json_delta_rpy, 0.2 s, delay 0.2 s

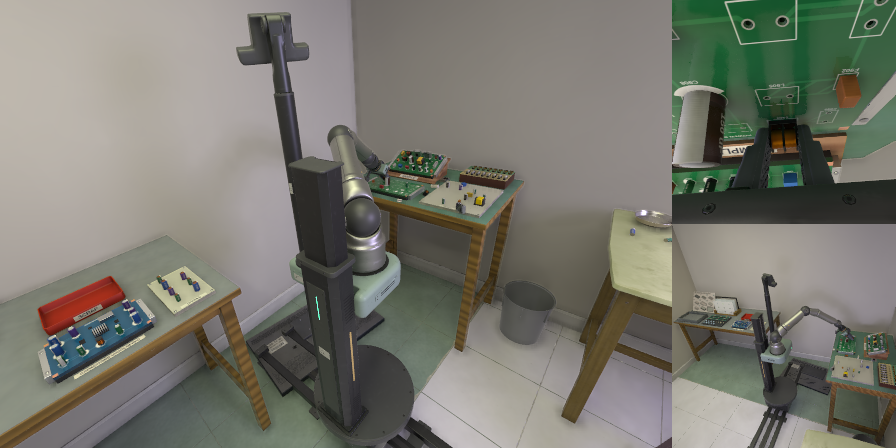R 726 368 29, 71 0 -70, 0 100 0, 23. Base. Camera -602 -510 607, 63 61 -47, 66 -75 -8

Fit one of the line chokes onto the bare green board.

{"arm": {"grip": 0.34}}
